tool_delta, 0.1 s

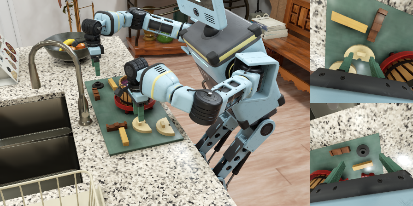R -290 699 1483, 0 100 -1, -31 1 95, 102. L -69 741 1135, 1 100 1, -39 -1 92, 48. Base. Camera 814, 0 52 86, 100 0 0

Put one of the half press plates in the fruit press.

R500500500 L501499509
